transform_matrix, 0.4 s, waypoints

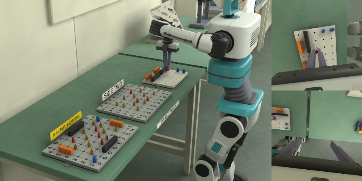R 360 -423 279, 0 0 -100, 0 -100 0, 128. L 433 -39 47, 0 0 -100, -100 -5 0, 12. Base. Camera -422 1834 856, 45 -79 -42, -87 -50 -1
right matrix: 1.000 -0.002 0.001 0.360 -0.002 -1.000 0.001 -0.423 0.001 -0.001 -1.000 0.279; gripper: 0.128
left matrix: 0.054 -0.999 0.004 0.433 -0.999 -0.054 -0.003 -0.039 0.003 -0.004 -1.000 0.047; gripper: 0.012
base: 0.000 0.000 0.000

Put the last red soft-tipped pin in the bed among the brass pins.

right matrix: 1.000 -0.002 0.001 0.360 -0.002 -1.000 0.000 -0.423 0.001 0.000 -1.000 0.279
left matrix: 0.054 -0.999 0.000 0.436 -0.999 -0.054 -0.002 0.039 0.002 0.000 -1.000 0.071; gripper: 0.000
